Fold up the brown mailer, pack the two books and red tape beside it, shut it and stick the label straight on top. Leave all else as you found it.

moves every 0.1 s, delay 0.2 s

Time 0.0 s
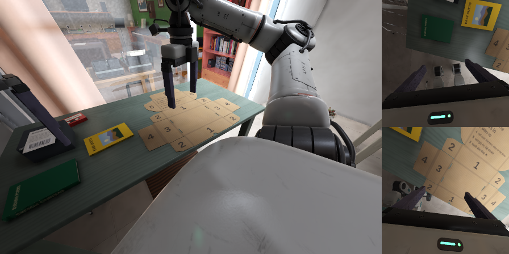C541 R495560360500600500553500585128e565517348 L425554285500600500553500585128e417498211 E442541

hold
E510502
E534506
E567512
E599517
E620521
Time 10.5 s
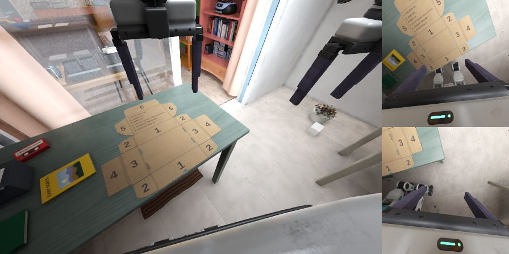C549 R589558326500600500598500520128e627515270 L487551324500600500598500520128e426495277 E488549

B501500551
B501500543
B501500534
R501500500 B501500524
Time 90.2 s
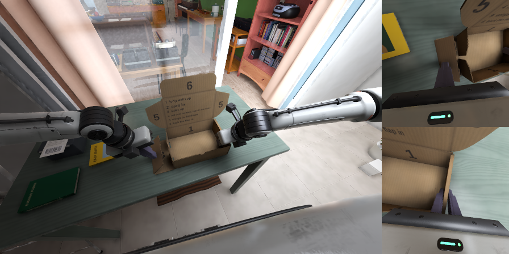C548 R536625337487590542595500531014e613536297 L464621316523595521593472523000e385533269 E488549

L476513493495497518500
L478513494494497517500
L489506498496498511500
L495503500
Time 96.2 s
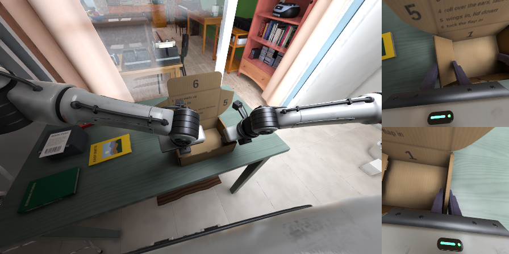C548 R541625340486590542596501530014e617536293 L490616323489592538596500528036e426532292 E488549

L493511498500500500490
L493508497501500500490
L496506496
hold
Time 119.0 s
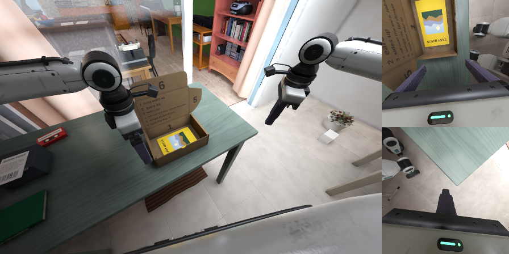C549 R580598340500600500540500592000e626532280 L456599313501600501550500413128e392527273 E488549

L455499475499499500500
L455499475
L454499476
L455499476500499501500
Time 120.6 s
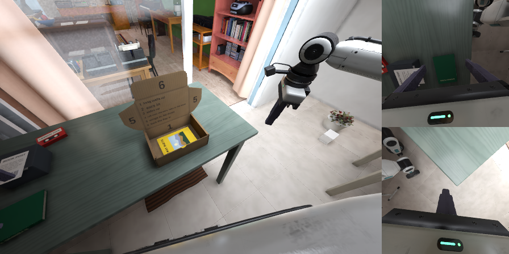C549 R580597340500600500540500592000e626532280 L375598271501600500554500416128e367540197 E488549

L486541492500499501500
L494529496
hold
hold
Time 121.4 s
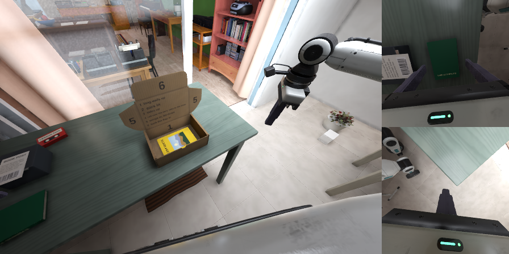C549 R580598340500600500540500592000e626532280 L362614264500600500555500417128e369543189 E488549

L500523502
L500523501
L500520500
L500516501
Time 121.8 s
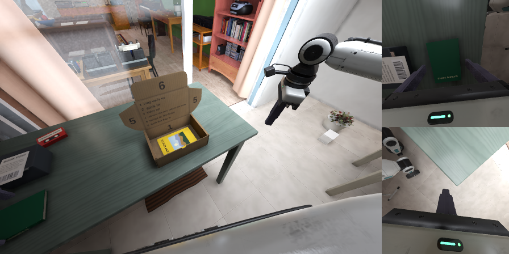C549 R580598340500600500540500592000e626532280 L362622265500600500555500417128e368542191 E488549

L500509500
L500503500500500500500
hold
L500500500500500500465
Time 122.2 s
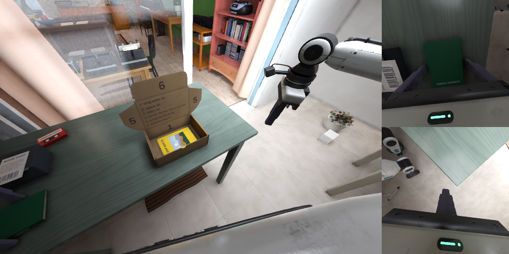C549 R580598340500600500540500592000e626532280 L362627265500600500555500417128e368542192 E488549

hold
hold
hold
hold
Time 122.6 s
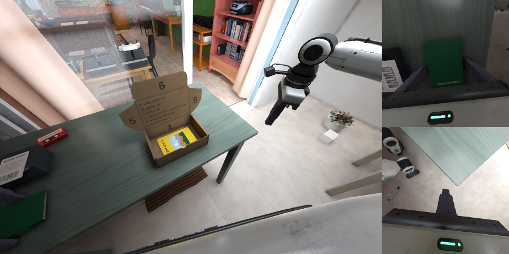C549 R580598340500600500540500592000e626532280 L362628265500600500555500417105e368542192 E488549

hold
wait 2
L500478500
L500456500
L502447501500501500500e502504496
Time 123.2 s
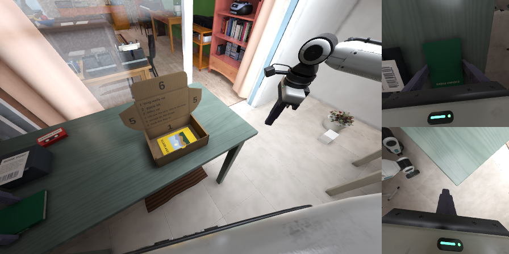C549 R580598340500600500540500592000e626532280 L363627265500600499555499417104e368542192 E488549

L506449503
L515454508
L525462513499501500500
L535475519
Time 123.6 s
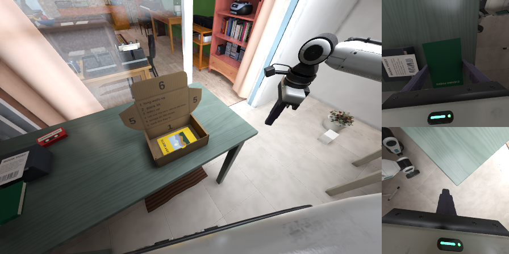C549 R580598340500600500540500592000e626532280 L366602267500600500555500416104e368542192 E488549

L542488523500501499500
L545496524500501499500
L545499524
L546500524500501499500
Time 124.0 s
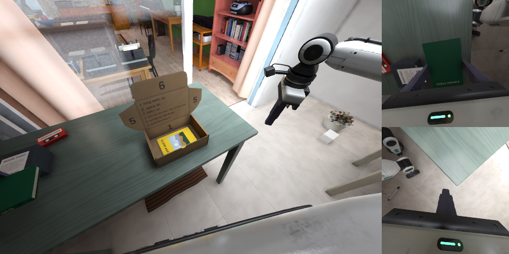C549 R580598340500600500540500592000e626532280 L383595276500600499553500415104e365538204 E488549

L546500524
L546500524501501500500e502486543
L545500525501501500500
L545499524
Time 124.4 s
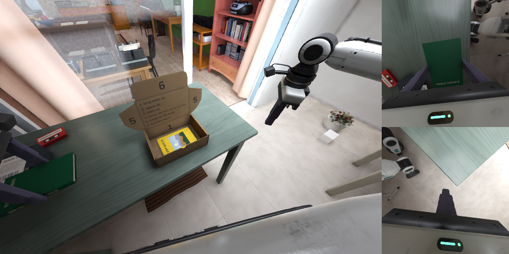C549 R580598340500600500540500592000e626532280 L403595286500600499552500415104e365533222 E488549

L545500524500501499500
L545501524
L545501524
L545501524501501499500e524491546
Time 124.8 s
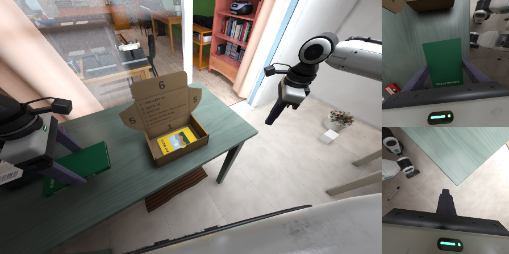C549 R580597340500600500540500592000e626532280 L423595296500600499551500414104e370528243 E488549

L545502524e526492543
L545502524501501500500e529495542
L545502524500501500500e533497541
L545503526e534499537
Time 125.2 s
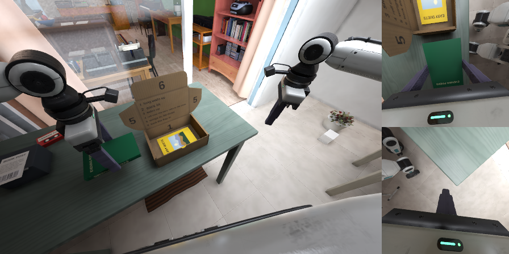C549 R580598340500600500540500592000e626532280 L443596307500600500550500414104e382525263 E488549

L544504526501501499500e537500534
L543505528e539500531
L541506530
L539508531501501500500
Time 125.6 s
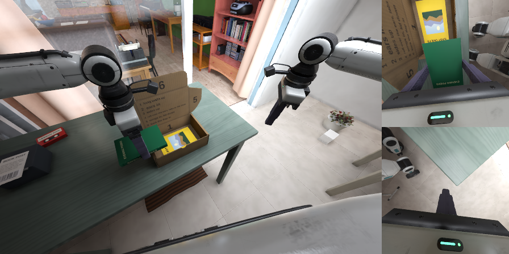C549 R580598340500600500540500592000e626532280 L460598316500600499549499413104e395525275 E488549

L538509533
L537510534
L533511532501501499500
L519507521
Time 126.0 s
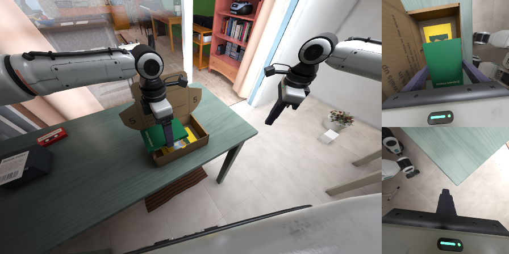C549 R580598340500600500540500592000e626532280 L480602332500600499549499413104e419529289 E488549

L505502508
L499499501501500500500
hold
L499500501
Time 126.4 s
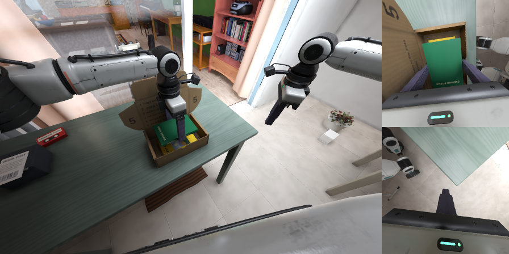C549 R580598340500600500540500592000e626532280 L486604337501600500548500412104e426531291 E488549

hold
L499503500
L498517502e501506501
L497532505e503514502
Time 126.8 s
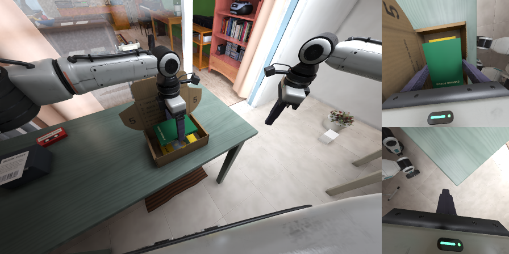C549 R580598340500600500540500592000e626532280 L485604337500600500548500412104e426531291 E488549

L498537504e503519502
L499534501e502516501
L500524500e501511500
L500515500500500500510
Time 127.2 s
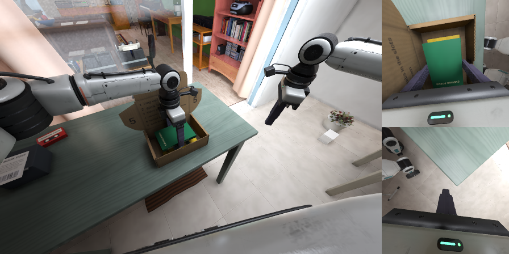C549 R580598340500600500540500592000e626532280 L484619338500600500548499412104e427538292 E488549

L500506500500500500505
hold
hold
hold
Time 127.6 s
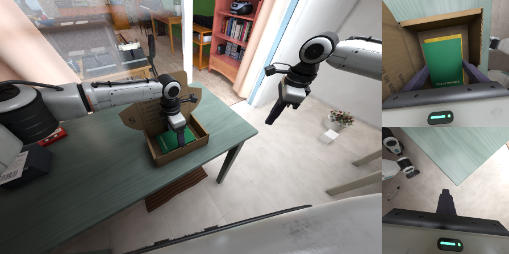C549 R580597340500600500540500592000e626532280 L484623338500600500548500412104e427540292 E488549

hold
L500501500
hold
hold
hold
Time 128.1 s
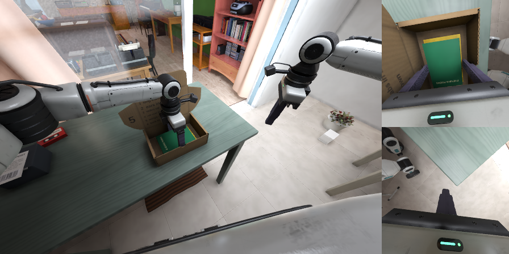C549 R580597340500600500540500592000e626532280 L484622338500600500548500412109e427540292 E488549

L500477500
L501454499
L504449491
L505458481500499500500e492474496
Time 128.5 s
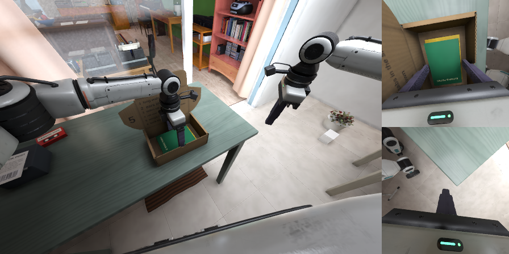C549 R580597340500600500540500592000e626532280 L485613338501600500548500412109e426535292 E488549

L490472473501494500500e475479491
L471485469502489500500e458484484
L458494469502486499500
L454498471502485500500
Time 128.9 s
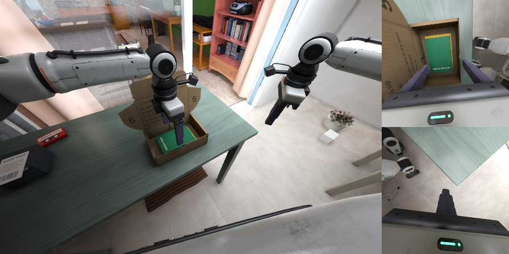C549 R580598340500600500540500592000e626532280 L480600328500600503555502417109e415526287 E488549

L453499473502485500500
L453500473502485500500
L452500473502485500500e457497463
L452499473502485500500e459499459
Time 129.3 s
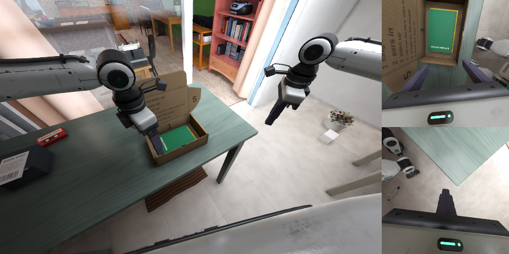C549 R580598340500600500540500592000e626532280 L462599317500600507570505429109e399525279 E488549

L452499473502485500500e461503455
L451499475502485500500e466505453
L449499479502485500500e470505450
L448500484502485500500e474508449
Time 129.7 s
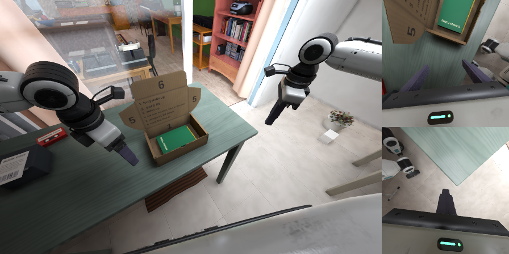C549 R580598340500600500540500592000e626532280 L441598306499599511585507447109e380525261 E488549

L447500490503485500500e480509451
L446500496503485500500
L446499501503485500500
L445500504502485501500
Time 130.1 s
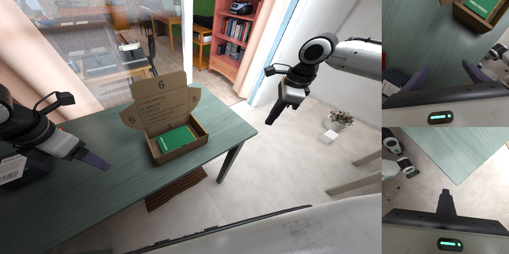C549 R580598340500600500540500592000e626532280 L418598300497599516594508468109e369528238 E488549

L445500506503485501500
L445500506503485500500
L445500505503486500500
L445500506503486501500
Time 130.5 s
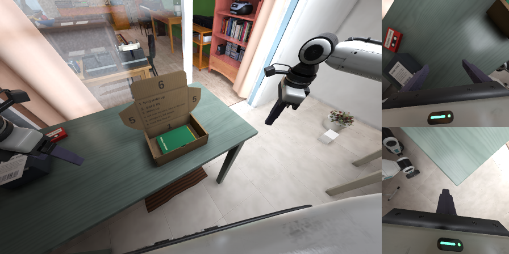C549 R580598340500600500540500592000e626532280 L391598303494598519599508493109e365534221 E488549

L446499509503485501500
L447499513504484500519
L450499521504484500500
L454498529504484501500e502492523
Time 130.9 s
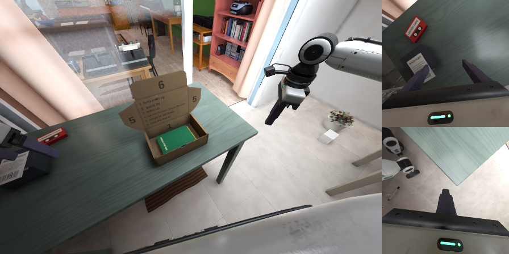C549 R580598340500600500540500592000e626532280 L370598306490597521599508513109e365535217 E488549

L461498538503484501500
L467497544504484501500
L471498547504485500500
L473500548504485500500
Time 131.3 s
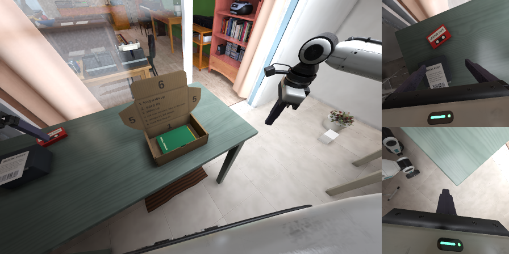C549 R580598340500600500540500592000e626532280 L349597322484596523592505540128e366532231 E488549

L476507547504484501500
L479518542504482501500
L485533529504482501500e519513537
L492541517504484501500e513515522
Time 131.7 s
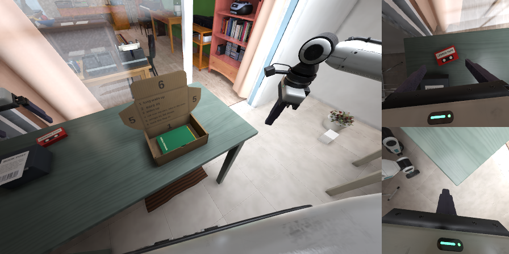C549 R580598340500600500540500592000e626532280 L339599339480595523581503558128e372532248 E488549

L496529508503490501500
L500511504
hold
hold
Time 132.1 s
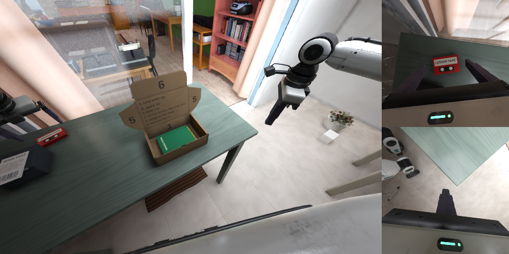C549 R580598340500600500540500592000e626532280 L336613345475594522568501573128e378538260 E488549

hold
L500510500
L500519500
L500524500
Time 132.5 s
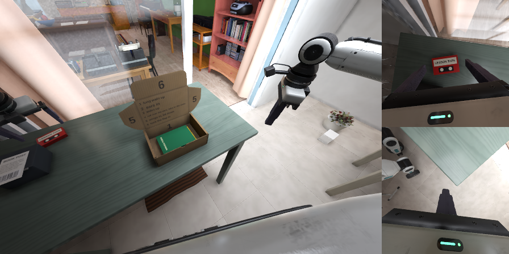C549 R580598340500600500540500592000e626532280 L336613345475594523568500573128e378538260 E488549

L500523500
L500521500
L500516500
L500509500
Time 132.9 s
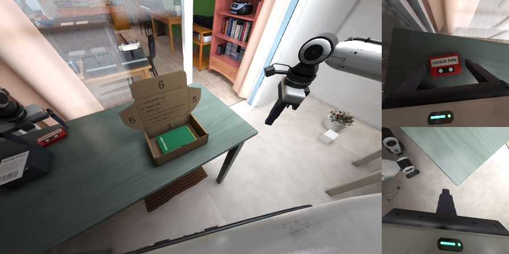C549 R580598340500600500540500592000e626532280 L336623345475594523568500573128e379543261 E488549

hold
hold
L500500500500500500464
L500500500
hold
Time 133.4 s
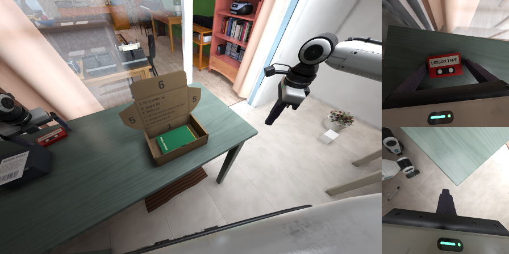C549 R580598340500600500540500592000e626532280 L336626345475594523568500573128e380545262 E488549

hold
hold
hold
hold
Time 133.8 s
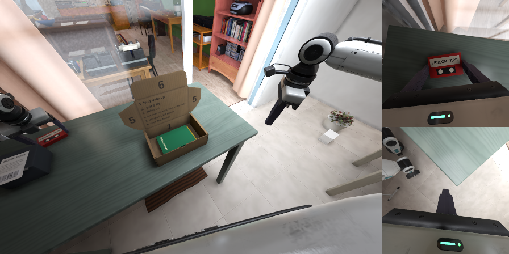C549 R580598340500600500540500592000e626532280 L336626345475594523568501573103e380545262 E488549

hold
L501476501500506500500
L501453501500512500500
Re500499500 L502443497501515500500e488473483
L505447493500516499500
L511455482500517499500
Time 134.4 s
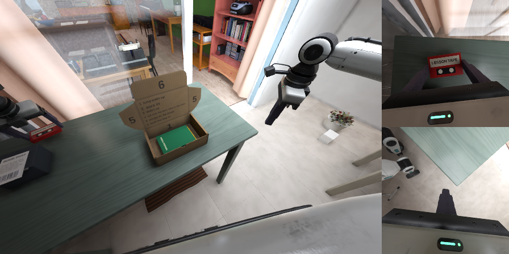C549 R580598340500600500540500592000e626532280 L336613346478594526576500564103e378541259 E488549

L518465471500517500500
L523479461500517500500
L527492455499516499500
L529500453499515499500
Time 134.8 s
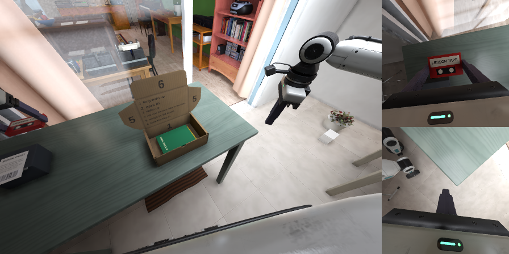C549 R580597340500600500540500592000e626531280 L343594334486594532592501540103e368532239 E488549

L531502455500514499500
L536503459499515499500
L542502464499515499500
L548502473499515499500
